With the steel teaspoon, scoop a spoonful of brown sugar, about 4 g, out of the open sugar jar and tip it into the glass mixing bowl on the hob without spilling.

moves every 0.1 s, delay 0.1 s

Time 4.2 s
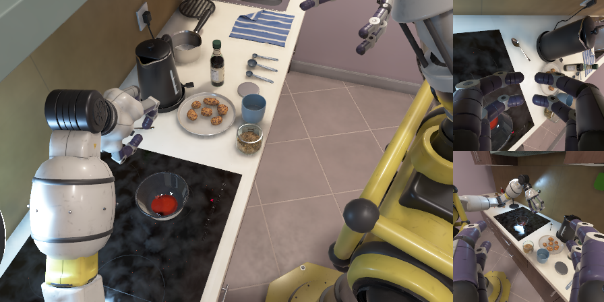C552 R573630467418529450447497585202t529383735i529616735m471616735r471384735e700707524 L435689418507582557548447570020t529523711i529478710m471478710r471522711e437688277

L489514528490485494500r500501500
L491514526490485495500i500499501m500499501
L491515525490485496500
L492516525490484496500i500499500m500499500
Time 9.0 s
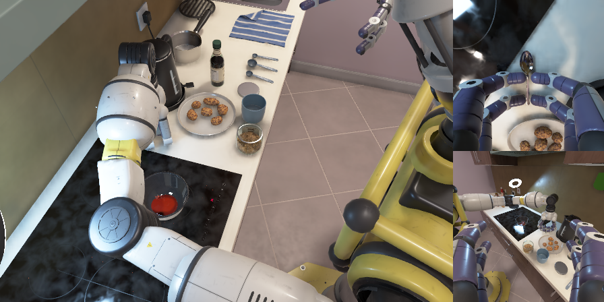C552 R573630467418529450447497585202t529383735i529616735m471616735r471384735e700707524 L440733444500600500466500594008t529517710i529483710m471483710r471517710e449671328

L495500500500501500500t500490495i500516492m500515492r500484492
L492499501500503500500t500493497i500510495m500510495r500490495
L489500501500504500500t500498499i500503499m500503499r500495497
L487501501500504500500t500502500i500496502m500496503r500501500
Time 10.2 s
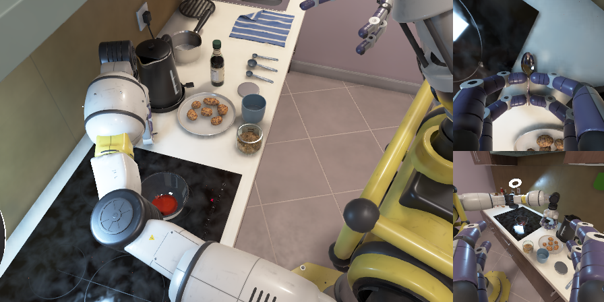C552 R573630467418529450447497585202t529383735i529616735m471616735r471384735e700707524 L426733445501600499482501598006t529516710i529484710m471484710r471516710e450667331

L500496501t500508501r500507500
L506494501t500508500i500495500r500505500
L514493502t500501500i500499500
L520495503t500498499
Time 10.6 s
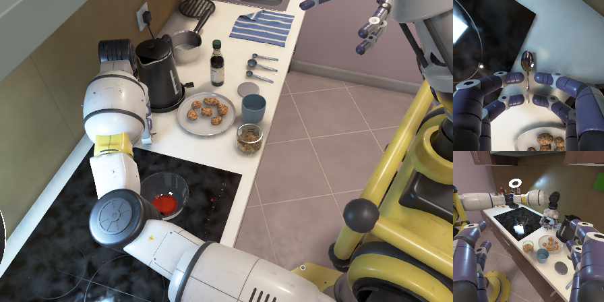C552 R573630467418529450447497585202t529383735i529616735m471616735r471384735e700707524 L428731445500600501483499599021t529525711i529478711m471478711r471522711e450667331

L522497504
L522498504
L521499504
L518500503
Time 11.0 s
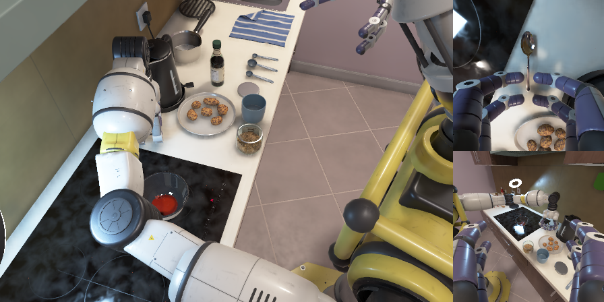C552 R573630467418529450447497585202t529383735i529616735m471616735r471384735e700707524 L437730447499600501483499599019t529522710i529478711m471478711r471522711e450667331

L512501502
L506500501
hold
L501500500
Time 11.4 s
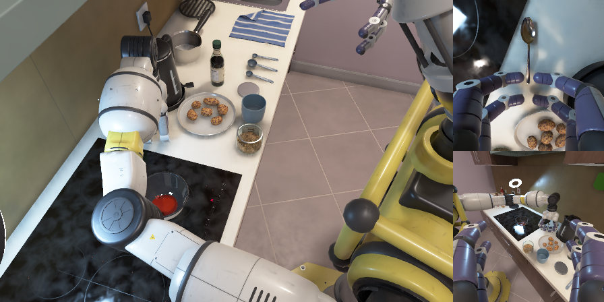C552 R573630467418529450447497585202t529383735i529616735m471616735r471384735e700707524 L441730447499600500483500599019t529522710i529478711m471478711r471522711e450668332

hold
hold
L500503501500498500500
L501507501500497500500
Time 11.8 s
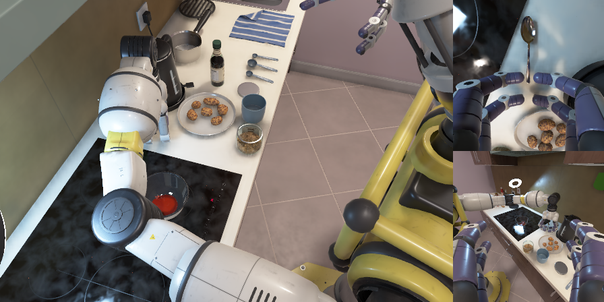C552 R573630467418529450447497585202t529383735i529616735m471616735r471384735e700707524 L441731447500600500482500598019t529522710i529478711m471478711r471522711e451668332

L501509500
L500507500
L500505500
L500504500
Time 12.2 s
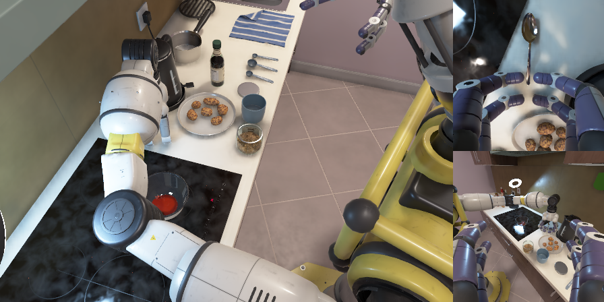C552 R573630467418529450447497585202t529383735i529616735m471616735r471384735e700707524 L441733448500600500481500598019t529522710i529478711m471478711r471522711e451670332

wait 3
Lr500499500
Lt500495500i500505500m500505500r500495500
hold
Lt500496500i500505500m500505500r500495500
Lt500497500i500505500m500505500r500495500
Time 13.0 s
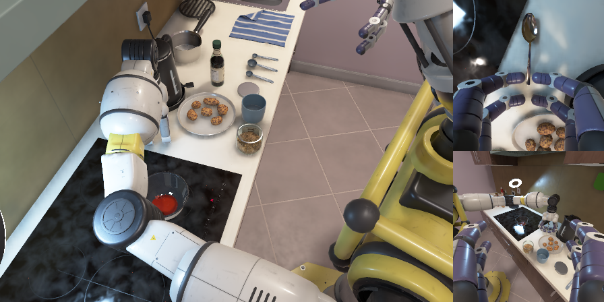C552 R573630467418529450447497585202t529383735i529616735m471616735r471384735e700707524 L441733448500600500481500598010t529518710i529482710m471482710r471518710e451670332

Lt500497500i500505500
Lt500497500i500504500m500504500r500496500
Lt500496501i500504501m500504501r500496501
Li500504501m500504501r500496501
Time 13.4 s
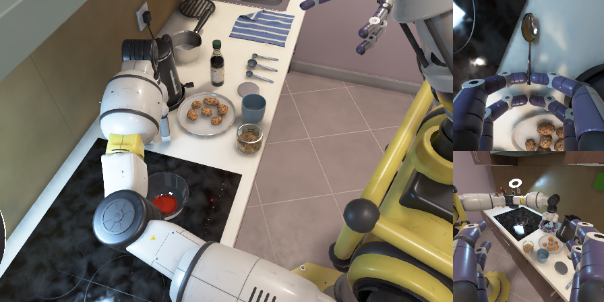C552 R573630467418529450447497585202t529383735i529616735m471616735r471384735e700707524 L441733448500600500481500598001t529514710i529487710m471487710r471513710e451670332

Lt500500499i500501500m500500499r500500499
Lt500499497i500503497m500502497r500498497
Li500504497
Lt500497499m500503499r500496499
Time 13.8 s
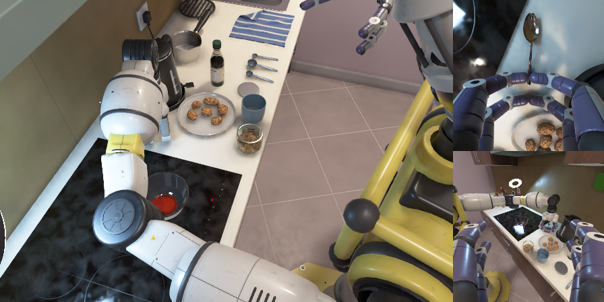C552 R573630467418529450447497585202t529383735i529616735m471616735r471384735e700707524 L441733448500600500480499598000t529514710i529488709m471489709r471512709e451670332

hold
Lr500497499
hold
Li500504499m500504499
L500500499t500494497i500508496m500507496r500493496
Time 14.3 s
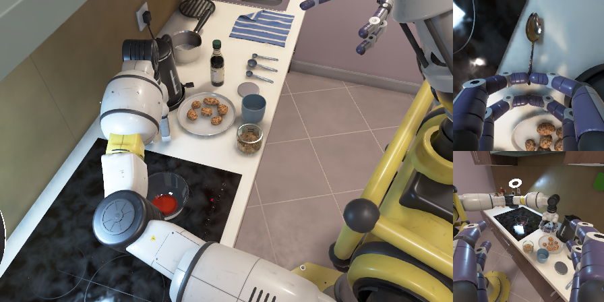C552 R573630467418529450447497585202t529383735i529616735m471616735r471384735e700707524 L441733448499600501481499598000t529514710i529488709m471489709r471511710e451670331

L500496499t500492495i500512494m500511494r500489494
L500493500t500491495m500511494
L500490500t500490494m500511494r500489494
L500488500t500492496i500508497m500509496r500491496
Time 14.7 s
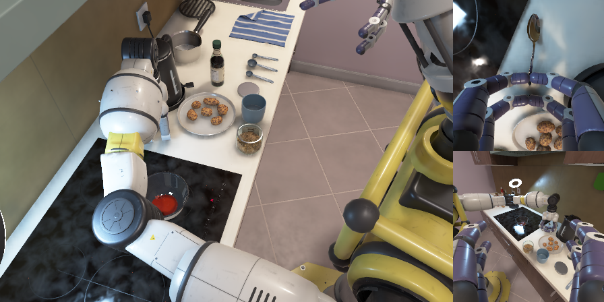C552 R573630467418529450447497585202t529383735i529616735m471616735r471384735e700707524 L441731448500600500481500598000t529513711i529490709m471490709r471510709e451668332

L500484500t500495497i500505499m500505498r500495498
L500481500t500497498i500502500m500503499r500497499
L500479500
L500485500
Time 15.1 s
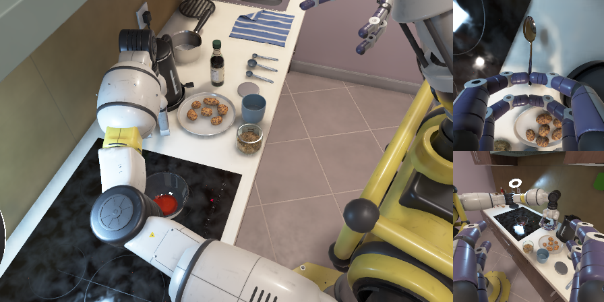C552 R573630467418529450447497585202t529383735i529616735m471616735r471384735e700707524 L441723447500600501481499598000t529513711i529490710m471489710r471511710e451664332

Le500491501
hold
hold
R502500500 L501492501500497499500
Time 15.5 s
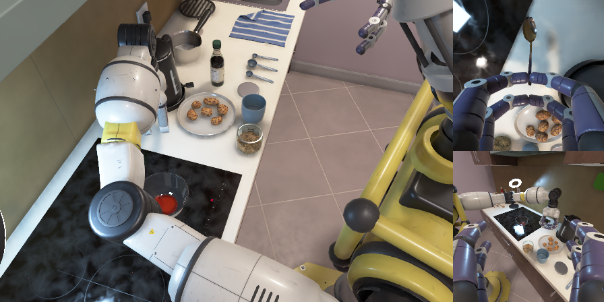C552 R573630467418529450447497585202t529383735i529616735m471616735r471384735e700707524 L441722448500600500481500598000t529513711i529490710m471489710r471511710e451662332

R503500501 L503484502501493499500
R506500502 L508478504502488499500e499485498
R508500502 L513477504503485498500e497480494
R510500503 L517476505504483497500
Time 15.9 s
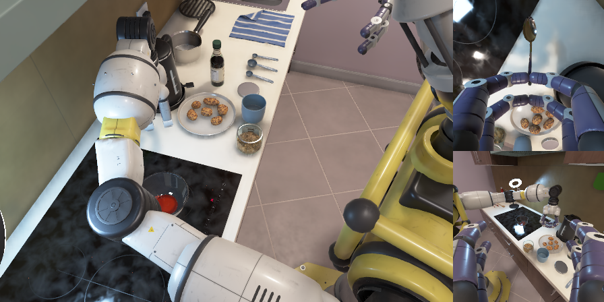C552 R576630468418529450447497585202t529383735i529616735m471616735r471384735e701709523 L444714449501600503465498594000t529513711i529490710m471489710r471511710e450656332

R512500504 L522476505505483496500
R514500505 L526477506505483495500
R514499505 L528479506505484495500
R515500505 L531479506506483494500
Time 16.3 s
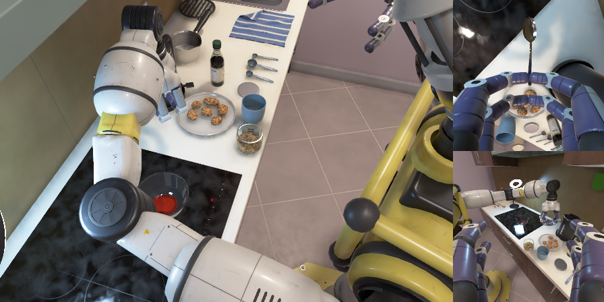C552 R581630470418528450448497585202t529383735i529616735m471616735r471384735e701713521 L455704452504599512442493581000t529513711i529490710m471489710r471511710e449654329

R515500505 L533481506507483495500
R515500505 L534481506507484495500
R515500505 L536482506507484495500
R514500505 L536483505507484495500
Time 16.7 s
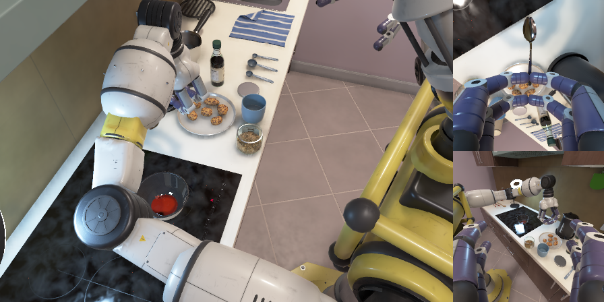C552 R588630472418528450448497585202t529383735i529616735m471616735r471384735e701716519 L469696455505597524423488563000t529513711i529490710m471489710r471511710e447655326

R512500504 L536485504507485495500
R510500503 L537486505508485496500
R509500503 L537487505508485496500
R507500502 L536488504508485496500t500496497i500501500
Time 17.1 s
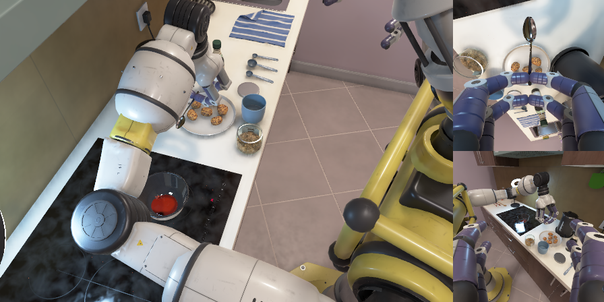C552 R592630474418528450447497585202t529383735i529616735m471616735r471384735e701717518 L484689458501593536410486541000t529513711i529490710m471489710r471511710e446656325

R504500501 L534489503508485497500
L533491503509485498500
L533492503509485498500
L530493503509485499500i500503499
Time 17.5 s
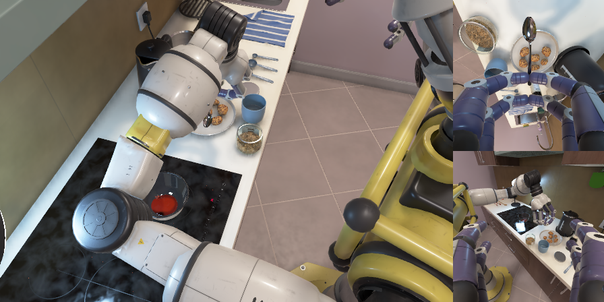C552 R594630474418529450447497585202t529383735i529616735m471616735r471384735e701717518 L498685460493588547403484516000t529513711i529489710m471489710r471511710e447656326

L527494503509485499500
L526496502509486500500
L523497501509486501500
L520499500509485501500
